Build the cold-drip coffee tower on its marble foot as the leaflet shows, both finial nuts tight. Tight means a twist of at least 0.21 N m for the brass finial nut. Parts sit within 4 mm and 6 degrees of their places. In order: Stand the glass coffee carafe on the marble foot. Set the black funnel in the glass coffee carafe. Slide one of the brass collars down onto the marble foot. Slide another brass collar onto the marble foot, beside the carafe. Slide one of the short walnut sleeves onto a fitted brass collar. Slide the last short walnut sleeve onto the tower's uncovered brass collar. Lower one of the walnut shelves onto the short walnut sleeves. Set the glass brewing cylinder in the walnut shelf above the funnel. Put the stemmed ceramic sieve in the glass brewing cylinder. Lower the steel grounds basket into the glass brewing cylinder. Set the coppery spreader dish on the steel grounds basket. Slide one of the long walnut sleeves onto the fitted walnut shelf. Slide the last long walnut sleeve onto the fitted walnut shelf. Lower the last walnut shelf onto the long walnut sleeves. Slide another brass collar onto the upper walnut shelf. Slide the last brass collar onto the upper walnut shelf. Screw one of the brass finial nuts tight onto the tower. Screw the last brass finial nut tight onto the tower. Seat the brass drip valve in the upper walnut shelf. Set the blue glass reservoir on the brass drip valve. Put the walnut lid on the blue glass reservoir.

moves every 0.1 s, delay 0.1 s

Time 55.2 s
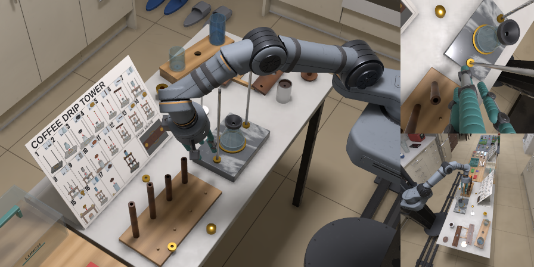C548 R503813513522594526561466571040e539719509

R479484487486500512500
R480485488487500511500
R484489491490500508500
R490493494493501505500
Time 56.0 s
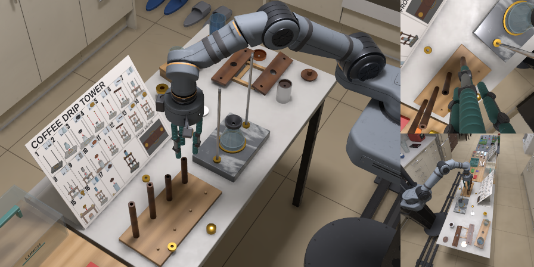C548 R492804506500600500566500575040e546710520

hold
hold
R499505501
R498510501
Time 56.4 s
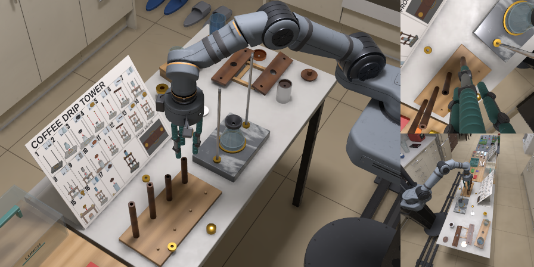C548 R492804506500600500566500575040e546710520

R497516501
R497519501
R498520501
R499519501
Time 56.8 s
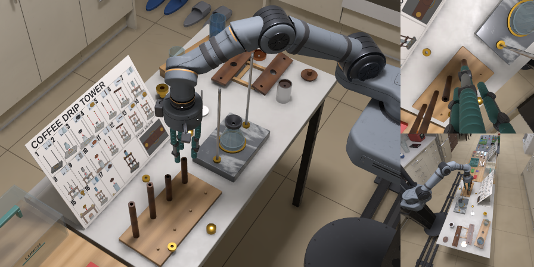C548 R491810507500600500566499575040e544714520

R500518500
R500517500
R500514500
R500511500
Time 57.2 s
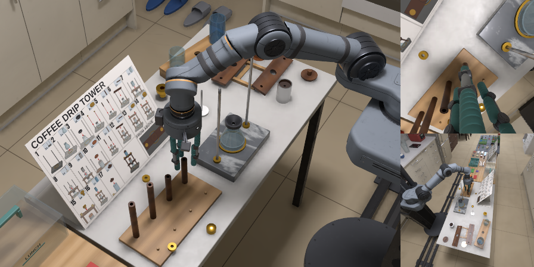C548 R490818507500600500566500576040e542718519

R500506500
hold
hold
R500500500500500500475
